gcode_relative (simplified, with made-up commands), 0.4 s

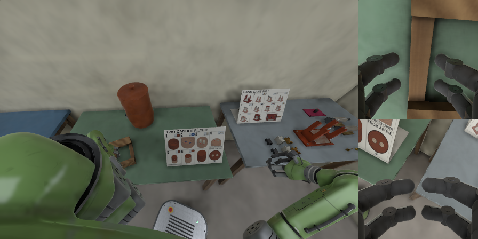R 467 -322 295, 50 39 -77, 77 -60 20, 7, tips 18 -11 131, 18 12 131, -18 11 131, -18 -11 131. L 272 601 34, 0 -1 -100, 73 -69 1, 42, tips 19 27 147, 18 -31 147, -18 -30 147, -18 29 147. Base. Head 20 50. Camera 105 28 874, 60 22 -77, 34 -94 0

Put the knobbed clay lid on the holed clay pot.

T1 G91 G1 X0.0 Y0.0 Z0.0 A0.0 B0.0 C0.0 S7.0
T2 G91 G1 X-0.5 Y0.1 Z58.3 A0.2 B0.0 C-0.1 S38.5
T2 M100 (index) 0.0 1.2 -0.3
T2 M100 (middle) 0.0 1.0 0.1
T2 M100 (ring) 0.0 -1.0 0.0
